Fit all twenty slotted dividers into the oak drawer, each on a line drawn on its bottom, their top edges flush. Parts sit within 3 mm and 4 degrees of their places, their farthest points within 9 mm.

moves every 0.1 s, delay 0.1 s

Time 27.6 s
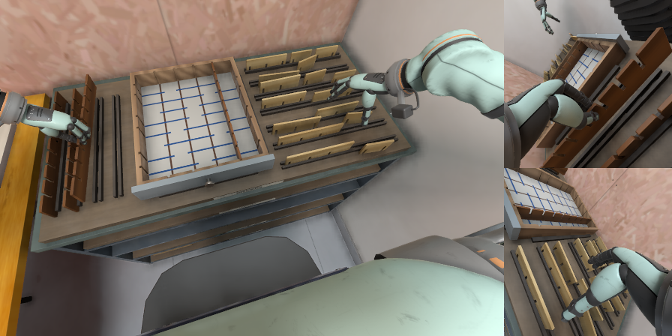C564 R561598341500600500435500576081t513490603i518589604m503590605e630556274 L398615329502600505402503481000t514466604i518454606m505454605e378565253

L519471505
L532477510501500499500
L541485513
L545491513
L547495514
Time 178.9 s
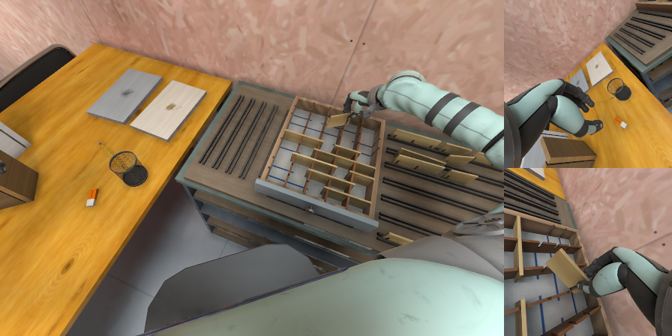C559 R576630383500600503481497598001t513533604i517547605m504546605e613576297 L381591300500600500484500401025t513480604i518442605m503442605e372524208

R465501538502528500500
R468503534502526500500
R473505528502521500500
R479506521502516500500
R488507512501510500500
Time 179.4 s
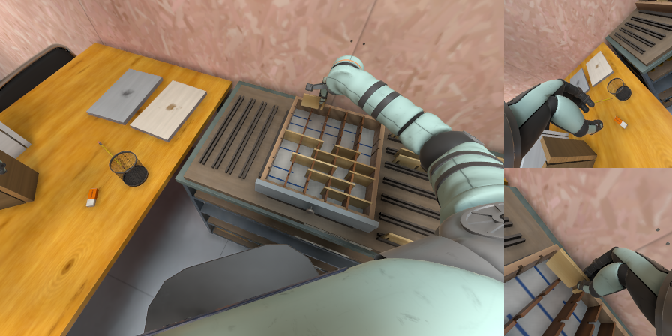C560 R561632400500600504524496597001t513533604i517547605m504546605e593584311 L381591299500600500484500401025t513480604i518442605m503442605e372523207

R495506504501504499500
R498503501
hold
hold
hold
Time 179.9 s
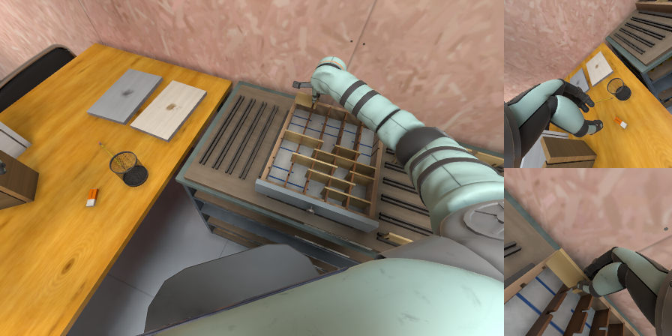C560 R558635404501600505533495594001t513533604i517547605m504546605e585586314 L381591299500600500484500401025t513480604i518442605m503442605e372523208

R502502499501499500500
R502506498501498499500
R502505498501498499500
R502502498
R501502498
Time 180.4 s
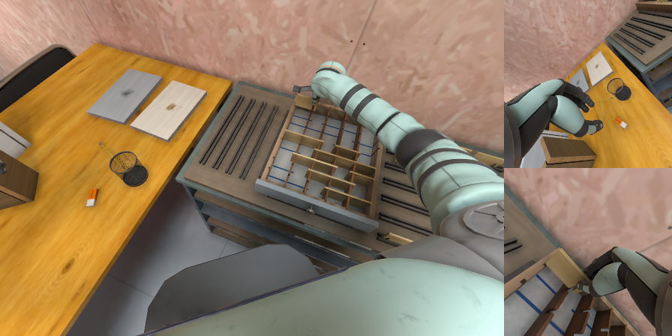C560 R558637403502600506530493595001t513533604i517547605m504546605e586587313 L381591299500600500484500401025t513480604i518442605m503442605e372523208

R500503499
R500503500
R499502500
hold
hold
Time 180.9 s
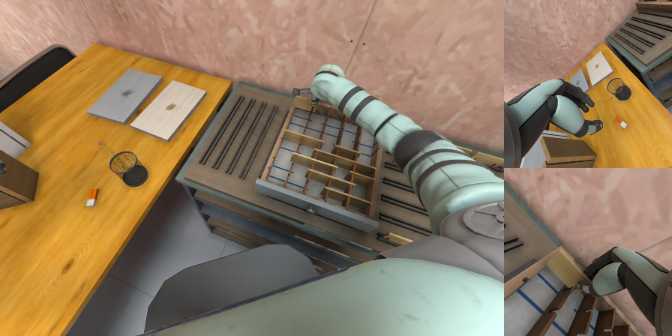C560 R558639404502600506530493595001t513533604i517547605m504546605e585587313 L381591299500600500484500401025t513480604i518442605m503442605e372523208

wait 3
R501500499
hold
R501499498
hold
hold
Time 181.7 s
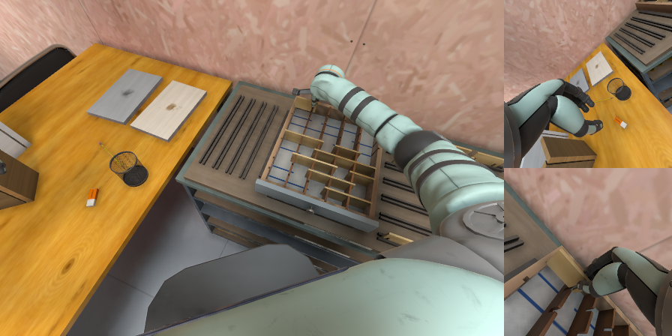C559 R558639403502600506530493595001t513533604i517547605m504546605e586587313 L381591299500600500484500401025t513480604i518442605m503442605e372523208

R501501500498499501500
R501503500497499501500
R500507499498499501500
R500510499
R501511499
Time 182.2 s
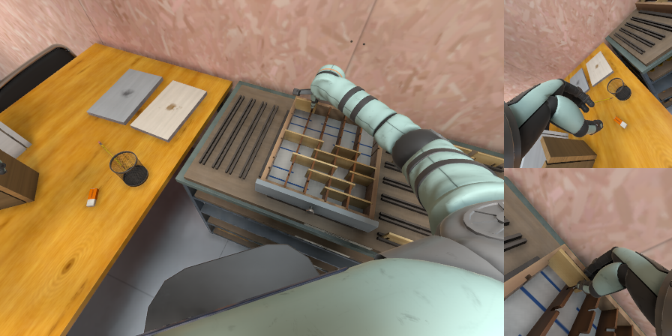C559 R558642404501600504529496596001t513533604i517547605m504546605e585587314 L381591300500600500484500401025t513480604i518442605m503442605e372523208

R501511499
R502509499
R501506499
R501504499
hold
